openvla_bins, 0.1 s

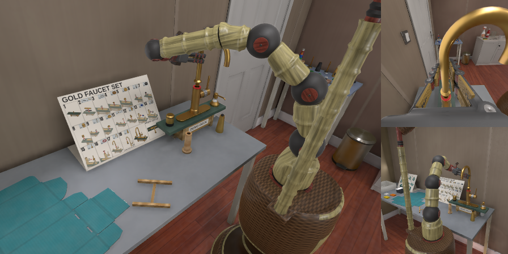R 41 -338 1158, 66 -12 74, 70 46 -55, 24. Base. Camera 818, 9 -81 -57

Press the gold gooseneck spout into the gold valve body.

128 132 131 128 128 128 26 128 128 128
